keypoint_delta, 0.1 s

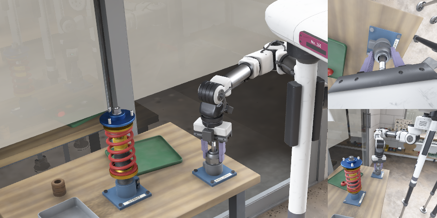R 93 920 1499, 0 100 0, 88 0 -47, 45. Base. Camera 991, -3 44 90, 100 7 0

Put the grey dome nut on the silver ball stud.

R501502500527500513470500483 B500500500
